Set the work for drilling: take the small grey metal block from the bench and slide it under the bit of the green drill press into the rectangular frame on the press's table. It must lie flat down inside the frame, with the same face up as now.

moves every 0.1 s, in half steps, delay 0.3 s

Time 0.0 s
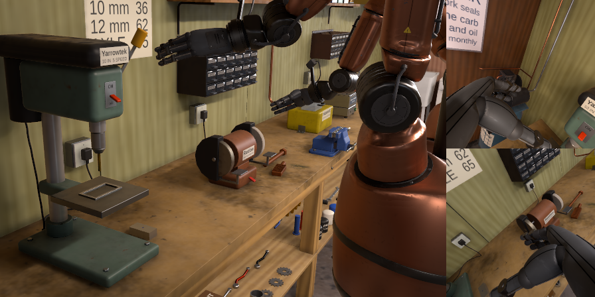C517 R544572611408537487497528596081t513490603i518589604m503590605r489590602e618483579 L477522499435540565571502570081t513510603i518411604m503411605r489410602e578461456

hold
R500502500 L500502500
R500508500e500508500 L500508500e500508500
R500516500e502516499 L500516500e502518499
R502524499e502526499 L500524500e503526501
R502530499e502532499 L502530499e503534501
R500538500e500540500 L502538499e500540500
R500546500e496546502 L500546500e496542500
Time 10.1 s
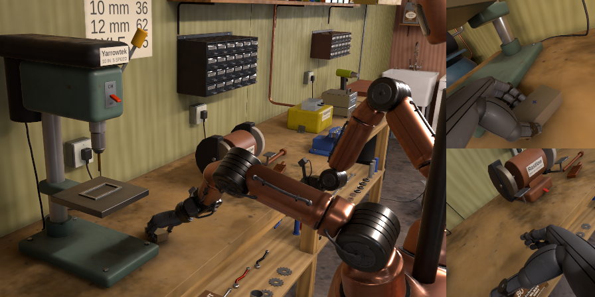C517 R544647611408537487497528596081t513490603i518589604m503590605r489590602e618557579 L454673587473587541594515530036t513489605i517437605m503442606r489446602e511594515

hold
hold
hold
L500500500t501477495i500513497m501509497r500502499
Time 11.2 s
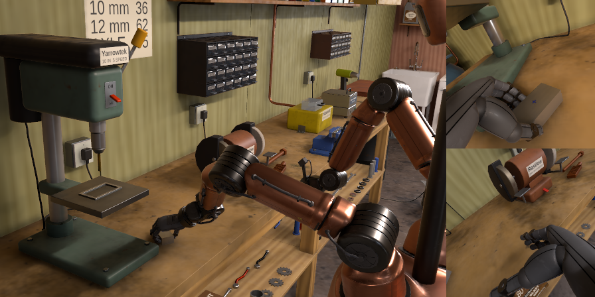C517 R544647611408537487497528596081t513490603i518589604m503590605r489590602e619558579 L458674585480587544598514517040t513491605i517436605m503441606r489445602e509591509

Lt499498500
L500498500498496501500m501500500
L499498503496490500500t500498500
L500500504493482499500
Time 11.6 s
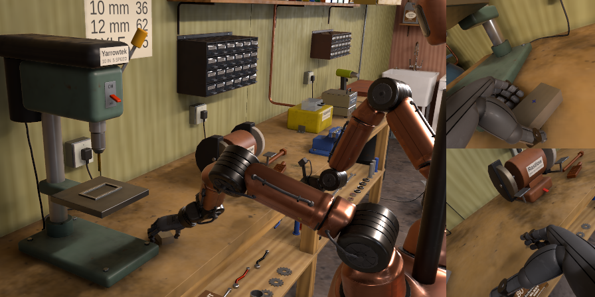C517 R544647611408537487497528596081t513490603i518589604m503590605r489590602e619558579 L458674585480587544598514517061t513499604i517424605m503425606r489427602e509592509

L498500505491478500500i501501500
L499500507491474500500
L499500507489470501500
L501500506489470501500
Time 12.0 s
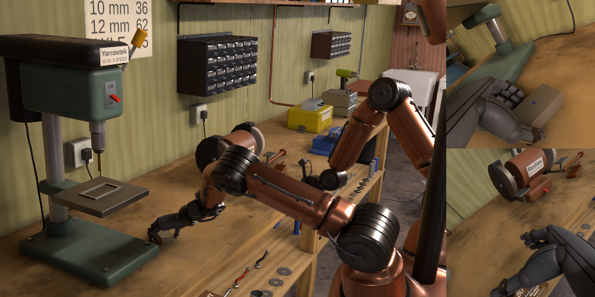C517 R544647611408537487497528596081t513490603i518589604m503590605r489590602e619558579 L458674585477589540596515524058t513496604i517425605m504425606r489425602e510592512

L503500505489472501500
L503500505491478500500
L503500505494484501500
L501500502498490501500
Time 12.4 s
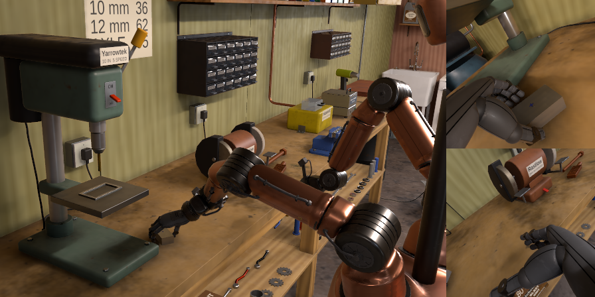C517 R544647611408537487497528596081t513490603i518589604m503590605r489590602e619558579 L457674586470591528589517542058t513496604i518426605m504425606r489425602e514597521

hold
L500498500500500500500
hold
hold
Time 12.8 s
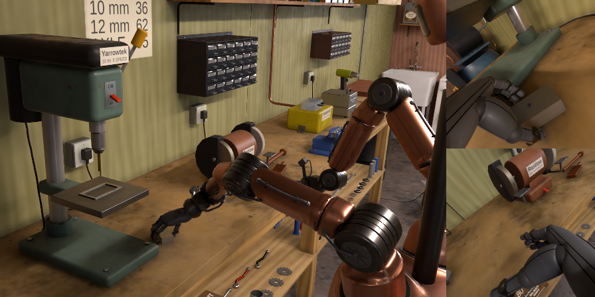C517 R544647611408537487497528596081t513490603i518589604m503590605r489590602e619558579 L458674587466592519583519553058t513496604i518426605m504425606r489425602e517602527

Lt500495500i500505500m500505500r500505500
hold
Lt500495500i500505500m500505500r500505500
Lt500495500i500505500m500505500r500505500
Lt500495500i500505500m500506500r500505500
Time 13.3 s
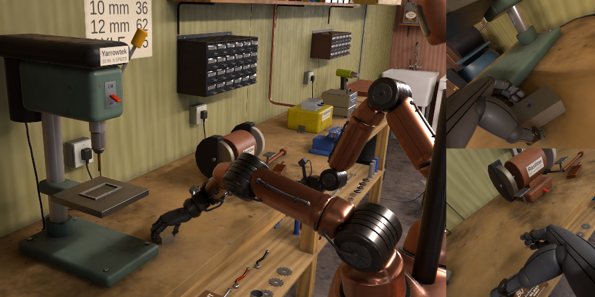C517 R544647611408537487497528596081t513490603i518589604m503590605r489590602e619558579 L458674587467592519583519553054t513494604i518428605m504427606r489427602e517602527

Li500505500r500505500
Lt500501500i500505500m500506500r500505500
Li500505500m500506500r500505500
Li500505500m500506500r500505500
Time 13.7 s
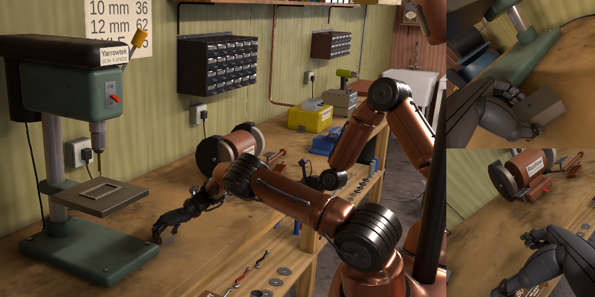C517 R544647611408537487497528596081t513490603i518589604m503590605r489590602e619558579 L458674587467592519583519553042t513489604i518434605m504434606r489434602e517602527

L503500501i500505500m500501499r500505500
L503500501t500499500i500501500m500501499r500506500
Lt500487499i499505499m500503499
Lt501476496i499510497m500507498r500503499
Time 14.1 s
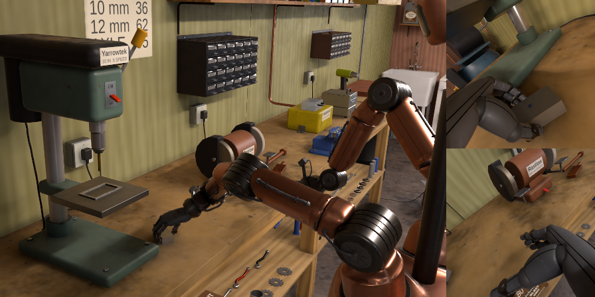C517 R544647611408537487497528596081t513490603i518589604m503590605r489590602e619558579 L457674587466592519583519553039t513491605i518439605m504440606r489439602e517602527

Lt501468492i499515495m500509497r501504499
Li500514496r501505499
Lt501470492i500516496m500510497r501504499
Lr500505499
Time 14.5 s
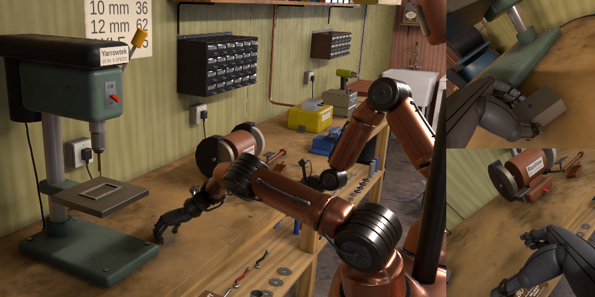C517 R544647611408537487497528596081t513490603i518589604m503590605r489590602e619558579 L458674587467592519583519552036t514489605i517440605m504441605r489441602e517602527

Lt500471492
hold
hold
hold
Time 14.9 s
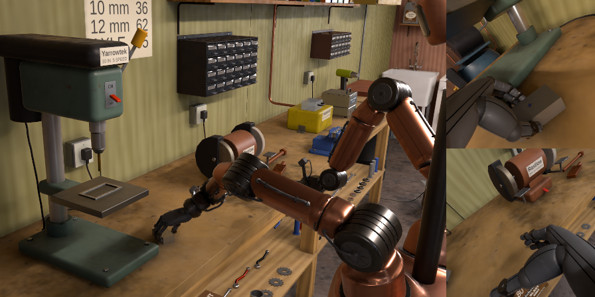C517 R544647611408537487497528596081t513490603i518589604m503590605r489590602e619558579 L458674587467592519583519553035t514488605i517440605m503441605r489441602e517602527

hold
hold
Lt499471492
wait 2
L501486497500504500500
L505472496500510500500t498471492
L510456489501518502500
L516446479501522502500
L526434467501528502500
L536426459501534502500
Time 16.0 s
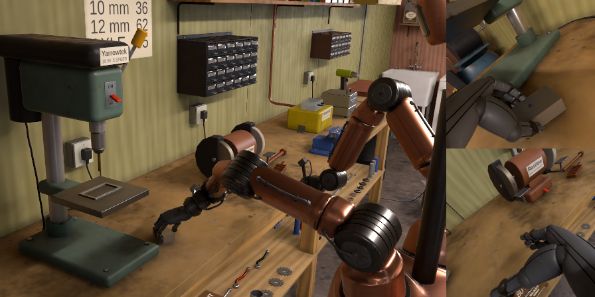C517 R544648611408537487497528596081t513490603i518589604m503590605r489590602e619558579 L458672587467592520585519550034t513488605i517441605m503441605r489442602e517599525

L539422452501536502500
L538422449499536503500
L530424448500536504500e518422412
L520426448503536505500
